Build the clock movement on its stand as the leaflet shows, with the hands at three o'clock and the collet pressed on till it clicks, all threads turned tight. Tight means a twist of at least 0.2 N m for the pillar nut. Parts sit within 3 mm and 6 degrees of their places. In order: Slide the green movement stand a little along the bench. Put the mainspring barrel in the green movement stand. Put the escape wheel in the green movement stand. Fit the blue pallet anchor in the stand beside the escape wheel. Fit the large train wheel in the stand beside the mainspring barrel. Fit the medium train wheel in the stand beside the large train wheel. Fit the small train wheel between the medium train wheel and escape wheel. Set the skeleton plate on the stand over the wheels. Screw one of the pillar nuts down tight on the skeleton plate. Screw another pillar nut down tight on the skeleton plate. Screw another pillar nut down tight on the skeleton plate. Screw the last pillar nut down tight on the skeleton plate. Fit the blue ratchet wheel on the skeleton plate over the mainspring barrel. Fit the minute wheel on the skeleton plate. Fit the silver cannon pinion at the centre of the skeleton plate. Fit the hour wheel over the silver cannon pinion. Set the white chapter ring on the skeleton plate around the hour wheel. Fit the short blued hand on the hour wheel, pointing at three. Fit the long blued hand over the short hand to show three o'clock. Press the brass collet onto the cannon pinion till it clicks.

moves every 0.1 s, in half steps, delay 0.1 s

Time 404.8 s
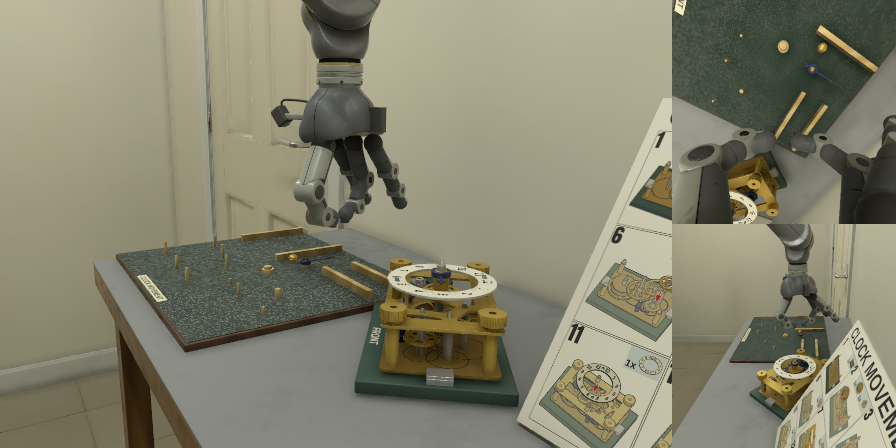C513 R499541432500600500552500586017t500478658i530624657m500519660r470625657e438407390

R480504537500464500500
R478504536500462500500
R478504538502462500500
R478504538502464500500
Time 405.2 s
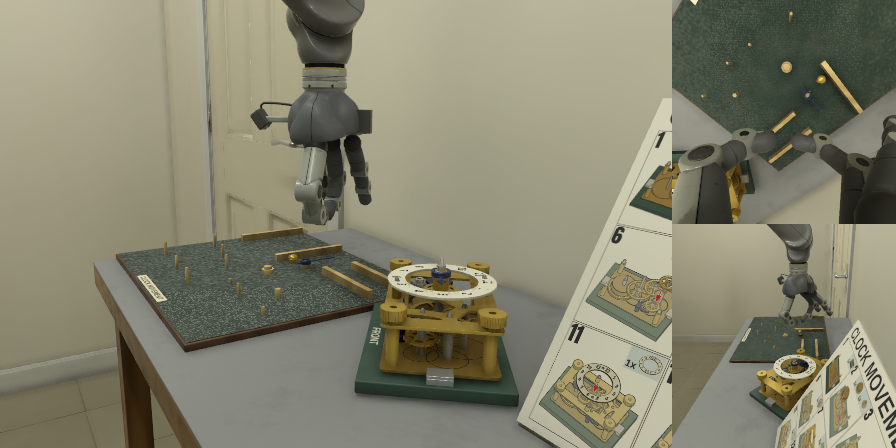C513 R494542442500600500521500598017t500478658i530624657m500519660r470625657e438409392

R480506537500464500500
R480510539500464500500
R480518537500466498500
R484524527500474498500
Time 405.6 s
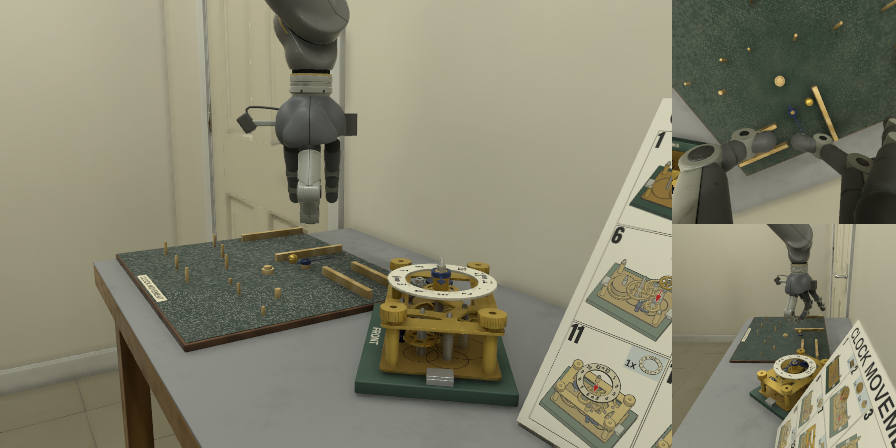C513 R489545450500600499494501600017t500478658i530624657m500519660r470625657e438413394

R490528516502486500500
R497522505502494500500
R500510500
hold
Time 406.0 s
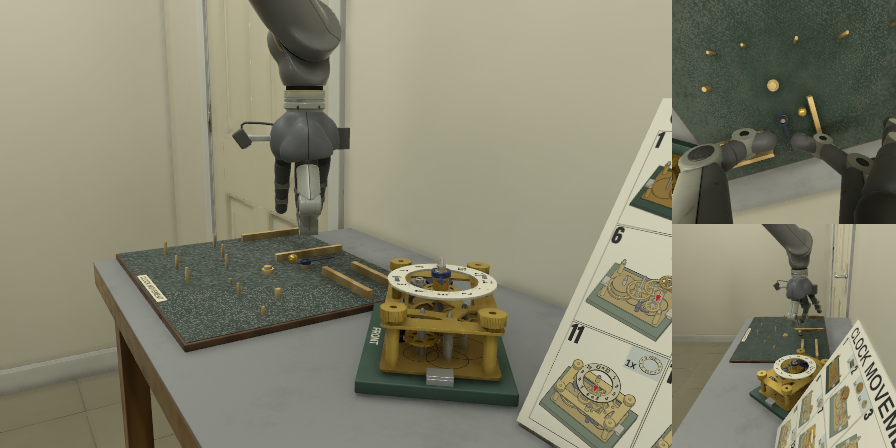C513 R488549452500600500487500599017t500478658i530624657m500519660r470625657e439415395

hold
hold
hold
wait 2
R500512498
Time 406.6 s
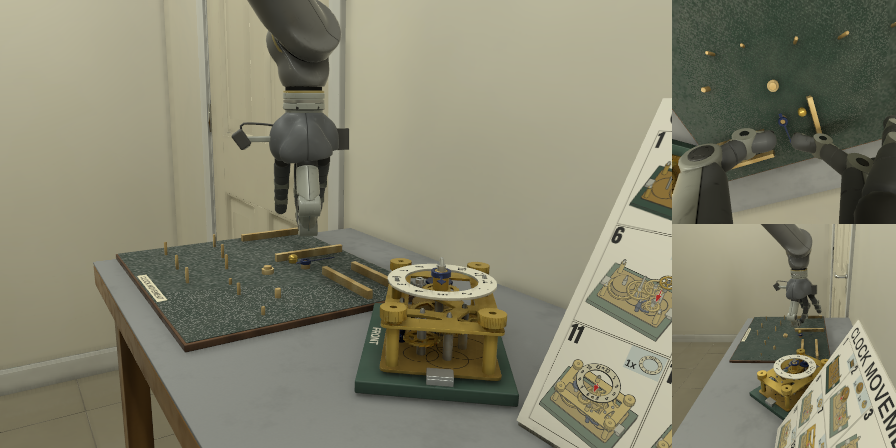C513 R488549452500600500487500599017t500478658i530624657m500519660r470625657e439415395

R502526498
R502540500
R500546500
R500538500500500500500
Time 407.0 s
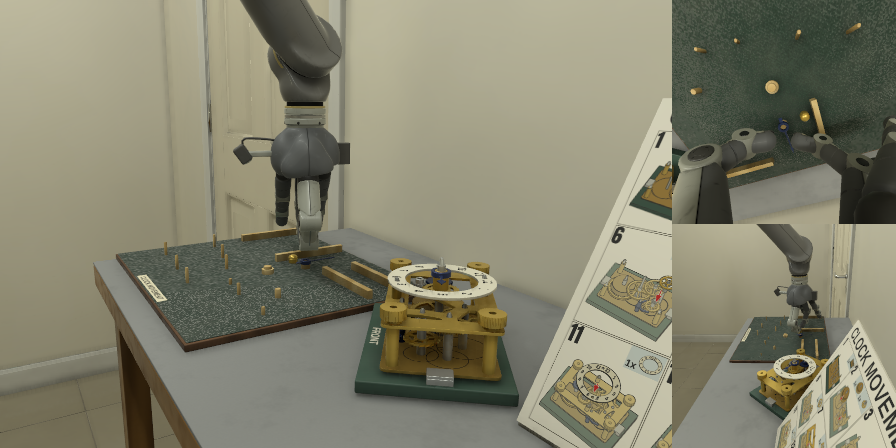C513 R488556452500600500487500599017t500478658i530624657m500519660r470625657e440419397

R500522500e500518512
R500510500500500500500
hold
hold
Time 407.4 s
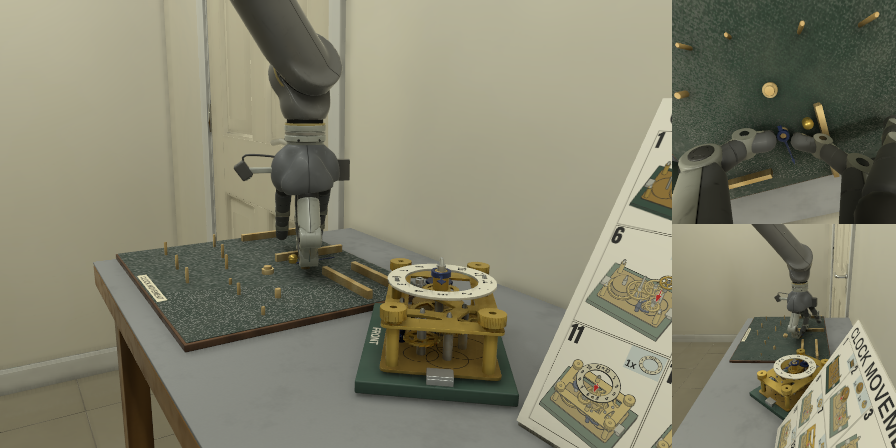C513 R488561452500600500487500599017t500478658i530624657m500519660r470625657e441423399

R500500498
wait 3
Rt500505500m500495500
hold
hold
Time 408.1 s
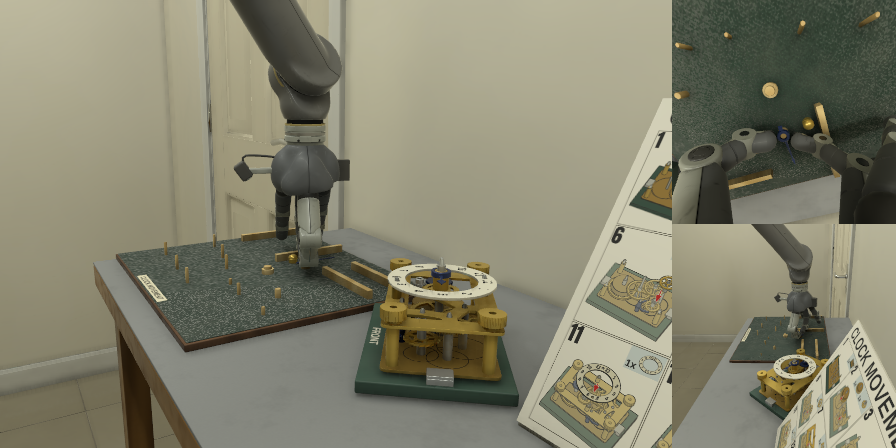C513 R488561452500600500487500599015t500479658i530624657m500518660r470625657e441423399

Rt500504500m500495500
Rm500495500
Rt500499499m500498499r500499501
Rt500501498i500495504m500496497r500496504
